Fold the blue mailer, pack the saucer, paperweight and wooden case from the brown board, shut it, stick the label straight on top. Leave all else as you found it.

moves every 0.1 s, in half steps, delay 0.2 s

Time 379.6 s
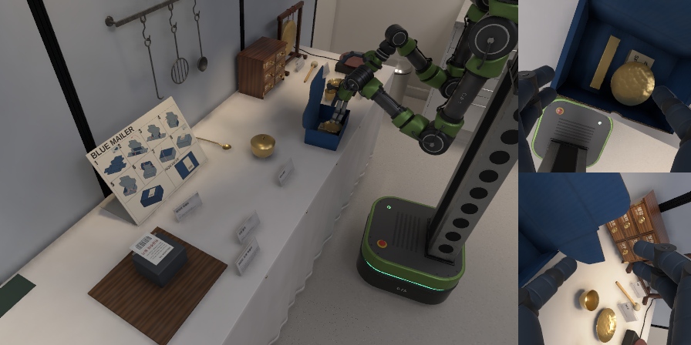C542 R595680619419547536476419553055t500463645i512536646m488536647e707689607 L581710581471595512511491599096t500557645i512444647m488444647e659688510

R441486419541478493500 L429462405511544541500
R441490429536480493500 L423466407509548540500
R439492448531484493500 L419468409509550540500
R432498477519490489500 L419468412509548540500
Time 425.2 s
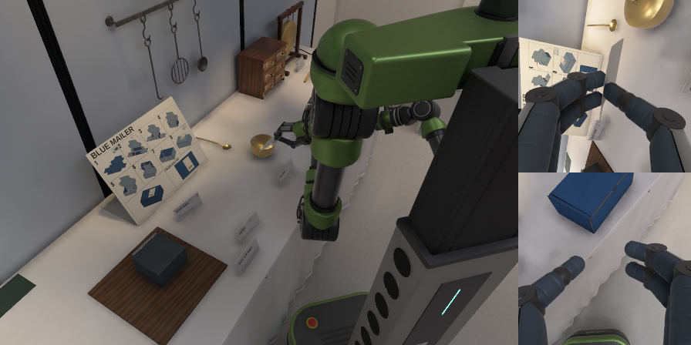C542 R605691529483570569597500524039t500471646i512528646m488528646e654688420 L527693513437554556551583478000t500507643i512493645m488493645e544689409

L625498473499568517500
L623500466499568517500
L607500466499560514500
L585500472499548512500
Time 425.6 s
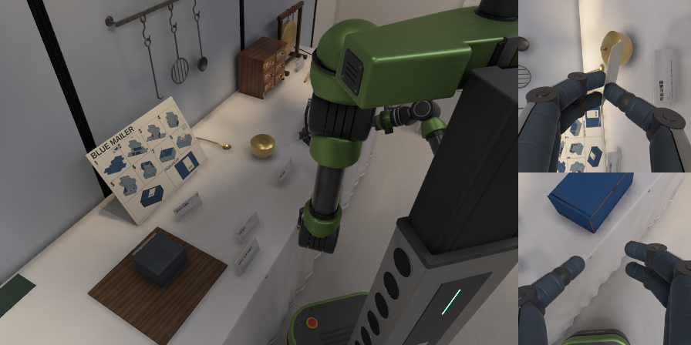C542 R605691529483570569597500524039t500471646i512528646m488528646e654688420 L546692511456549575533587462000t500507643i512494646m488492645e542689403

L555498482499532507500
L529500489
hold
hold
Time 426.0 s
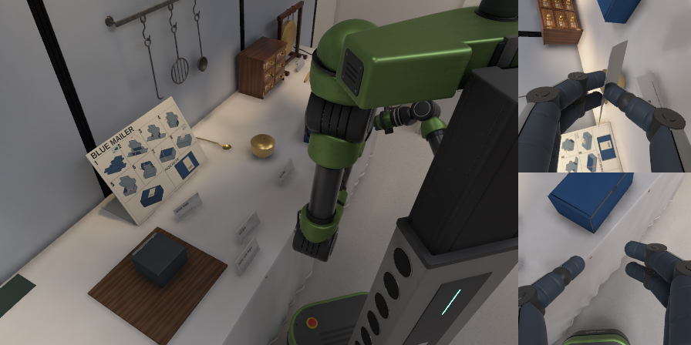C542 R605691529483570569597500525039t500471646i512528646m488528646e654688420 L562692507476547585513588455000t500507643i512494646m488492645e540688398

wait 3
L498498499
hold
L498500499
hold
hold
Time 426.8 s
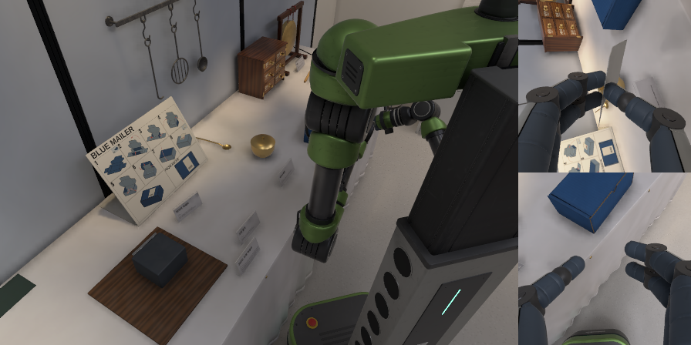C542 R605691529483570569597500525039t500471646i512528646m488528646e654688420 L563693507478547585512588454000t500507643i512494646m488492645e539688398

hold
L500498497
B501497502
B502492506
B504485510
B505479514
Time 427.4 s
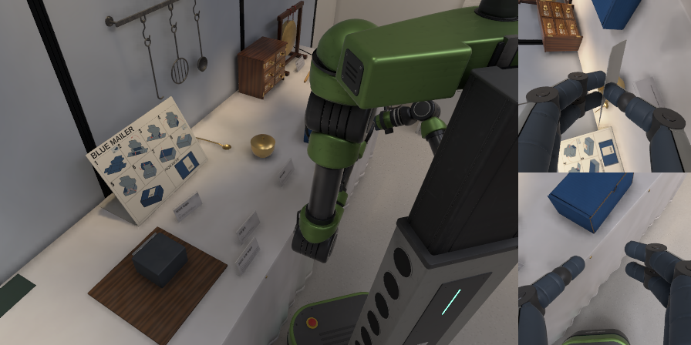C542 R605691530483570569597500525039t500471646i512528646m488528646e654688420 L563693507478547585512588454000t500507643i512494646m488492645e539688398

B507473518
B509468523
B511462527
B512457530
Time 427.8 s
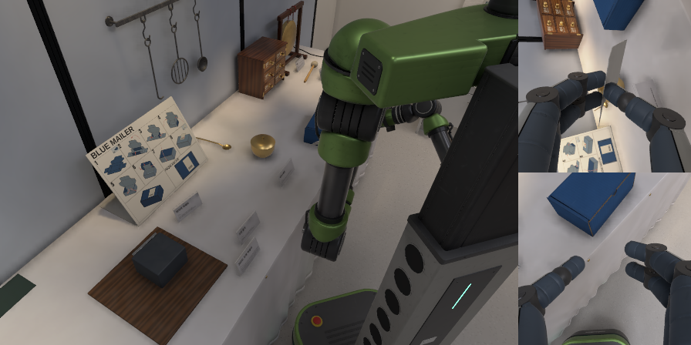C542 R607691534479570569596500529039t500471646i512528646m488528646e664688429 L567693510474547584514588455000t500507643i512494646m488492645e550688400

B513453533
B514449536
B516444539
B517440542
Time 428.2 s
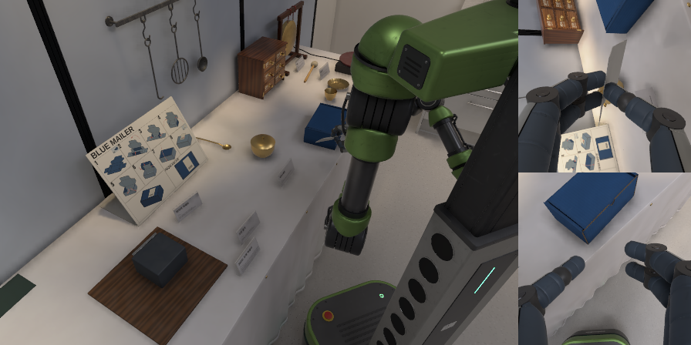C542 R611691543474570567593500537039t500471646i512528646m488528646e674688441 L573693515467547582518588456000t500507643i512494646m488492645e563688404

B519437544
B519434546
B520432548
B521430549
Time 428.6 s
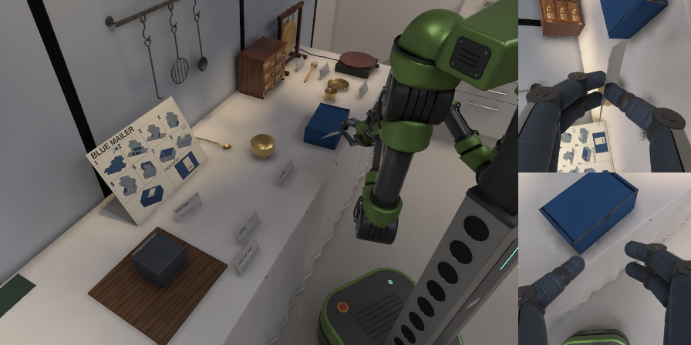C542 R616691557466570563588500548039t500471646i512528646m488528646e691688463 L581692524458547577523588459000t500507643i512494646m488492645e585688413

B522429550
B521428551
B521428551
B521428551
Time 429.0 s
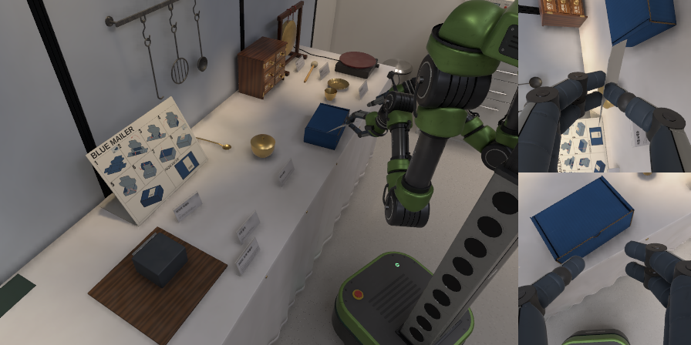C542 R619691576456570557579500561039t500471646i512528646m488528646e710688499 L590692539446547569529588463000t500507643i512494646m488492645e615688431

B522429550
B521430549
B520432548
Lt500496499i500506497 B519434547
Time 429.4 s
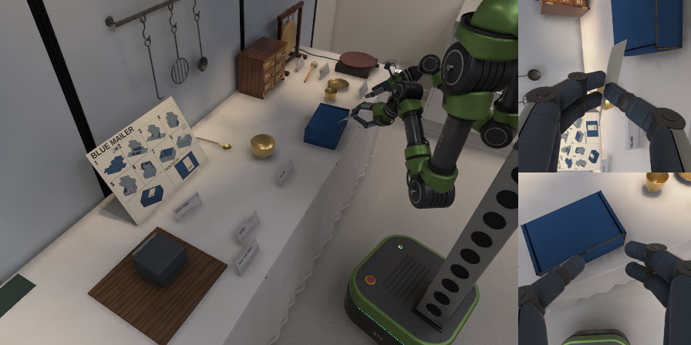C542 R620691592449570550570500571039t500471646i512528646m488528646e719688524 L596692551437547562534588467000t500507643i512494646m488492645e632688445

B519436545
B518439542
B517443540
B515448537
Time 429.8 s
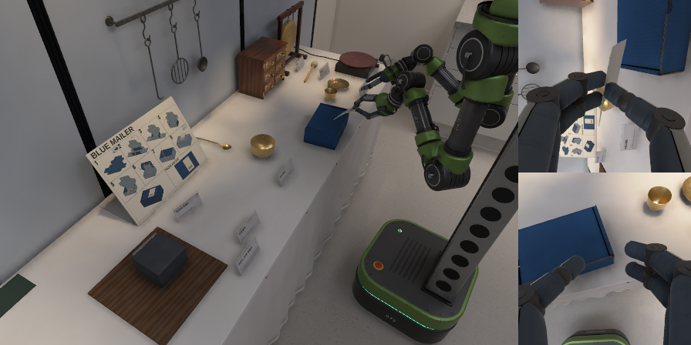C542 R618691608443570543560500580039t500471646i512528646m488528646e725688554 L600693564429547552538588472000t500507644i512494645m488492645e650688465

B513452534
B512456531
B511461528
B509467524
